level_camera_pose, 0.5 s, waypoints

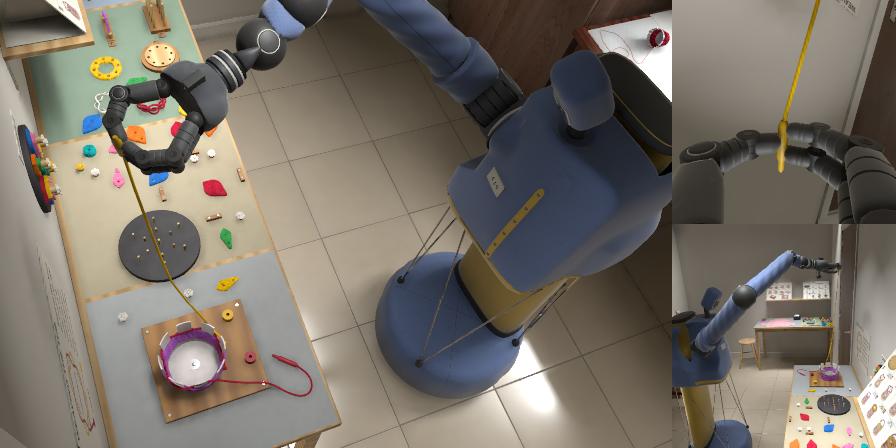R -205 806 562, -71 19 -67, 70 19 -69, 4, tips 0 -15 158, 15 12 159, -15 12 159. Base. Camera 1661, 11 86 50, 99 -13 0
R449701390429519433570519431004t500500500i500500500m500500500 B500500500

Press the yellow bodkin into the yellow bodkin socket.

R451693389426514434568517428000t500506497i500495498m500495498
